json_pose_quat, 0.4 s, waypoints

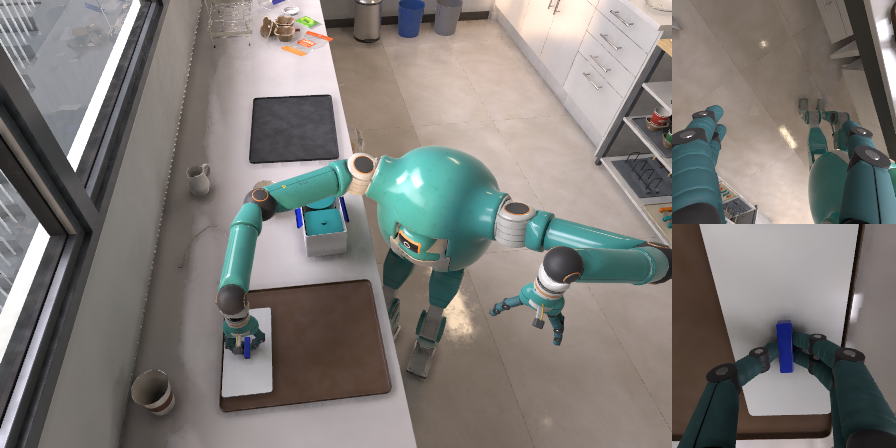R 633 -313 861, 0 2 -100, 54 -84 -1, 12, tips 0 -13 145, 12 16 146, -12 16 146. L 361 325 1064, 0 0 -100, 0 -100 0, 126, tips 0 75 145, 12 -74 147, -12 -74 147. Base. Camera 1040 168 2025, -59 -30 -75, -45 89 0
{"right": {"position": [0.633, -0.313, 0.861], "rotation": [0.008, -0.959, -0.282, -0.003], "gripper": 0.012, "thumb": [0.000, -0.013, 0.145], "index": [0.012, 0.016, 0.146], "middle": [-0.012, 0.016, 0.146]}, "left": {"position": [0.361, 0.325, 1.064], "rotation": [0.001, 1.000, 0.001, 0.001], "gripper": 0.126, "thumb": [0.000, 0.075, 0.145], "index": [0.012, -0.074, 0.147], "middle": [-0.012, -0.074, 0.147]}, "base": [0.000, 0.000, 0.000]}

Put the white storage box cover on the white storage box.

{"right": {"position": [0.633, -0.315, 0.867], "rotation": [0.005, -0.959, -0.282, -0.001], "gripper": 0.000, "thumb": [0.000, 0.006, 0.135], "index": [0.012, -0.002, 0.139], "middle": [-0.012, -0.001, 0.140]}, "left": {"position": [0.362, 0.325, 1.064]}}
